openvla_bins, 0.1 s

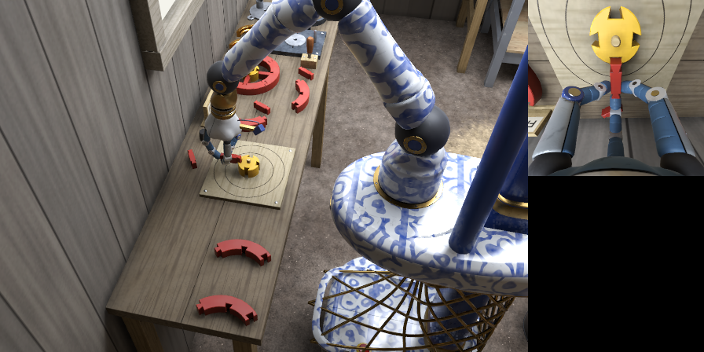R -105 -53 1387, -6 67 74, -68 52 -52, 13, tips 0 -15 146, 12 8 147, -12 6 146. Base. Camera 1047, -2 -67 -74

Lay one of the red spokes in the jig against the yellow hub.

128 131 132 128 128 128 0 128 128 128 128 128 128 128 128 128 128 128 128
